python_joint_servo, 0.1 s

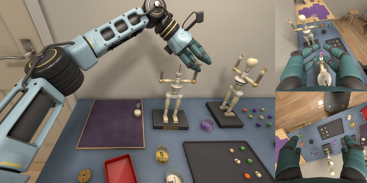R joints 163 45 -126 86 -45 115 124, 381 -281 377, 0 0 -100, 0 100 0, 112, tips 19 -66 131, 19 66 131, -19 66 131, -19 -66 131. L joints 105 19 -81 57 -49 72 -137, 582 -31 292, 5 -79 -62, -100 -7 0, 10, tips 19 13 131, 19 -13 131, -19 -13 131, -19 13 131. Torso joints 527. Base. Head 20 37. Camera 135 29 481, 75 27 -61, 34 -94 0
right.servo_j([2.848, 0.790, -2.206, 1.494, -0.780, 2.010, 2.171])
right.gripper.move(0.112)
right.move_thumb(0.019, -0.066, 0.131)
right.move_index(0.019, 0.066, 0.131)
right.move_middle(-0.019, 0.066, 0.131)
right.move_ring(-0.019, -0.066, 0.131)
left.servo_j([1.827, 0.340, -1.411, 0.989, -0.847, 1.261, -2.384])
left.gripper.move(0.010)
left.move_thumb(0.019, 0.013, 0.131)
left.move_index(0.019, -0.013, 0.131)
left.move_middle(-0.019, -0.013, 0.131)
left.move_ring(-0.019, 0.013, 0.131)
torso.move(0.527)
base.move(0.000, 0.000, 0.000)
head.move(0.346, 0.650)

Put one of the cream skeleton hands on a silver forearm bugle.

left.servo_j([1.821, 0.344, -1.412, 0.998, -0.849, 1.255, -2.384])
left.move_middle(-0.019, -0.009, 0.130)
left.move_ring(-0.019, 0.009, 0.131)
